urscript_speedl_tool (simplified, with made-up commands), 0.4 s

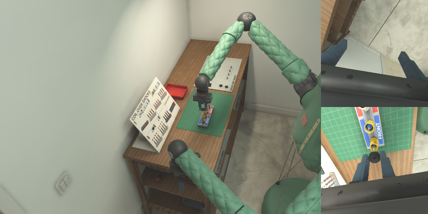R 116 1242 1304, 0 100 0, 94 0 -35, 24. L -46 1165 762, 0 100 0, -3 0 -100, 110. Base. Camera 1395, -8 67 73, 99 12 0

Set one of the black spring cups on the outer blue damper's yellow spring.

right: speedl(in_tool([0.001, -0.001, 0.044, 0.00, 0.00, 0.00]), a=5)
right: rq_move(254)
left: speedl(in_tool([-0.001, 0.001, 0.001, 0.00, 0.00, 0.00]), a=5)
left: rq_move(0)
set_base([0.000, 0.000, 0.000])
